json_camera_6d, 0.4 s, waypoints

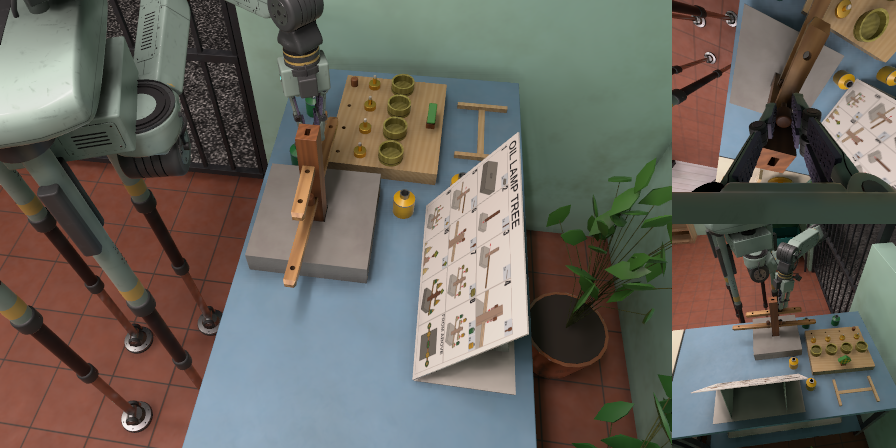R -49 -185 1060, 7 69 73, 97 -21 10, 19. Base. Camera 1033, -4 -58 -82
{"arm": {"position": [-0.049, -0.185, 1.060], "rotation": [-0.220, -0.699, 0.681, 0.973, -0.205, 0.103], "gripper": 0.019}, "base": [0.000, 0.000, 0.000]}

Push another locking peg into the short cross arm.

{"arm": {"position": [-0.048, -0.174, 1.075], "rotation": [-0.220, -0.698, 0.681, 0.973, -0.206, 0.103], "gripper": 0.016}, "base": [0.000, 0.000, 0.000]}
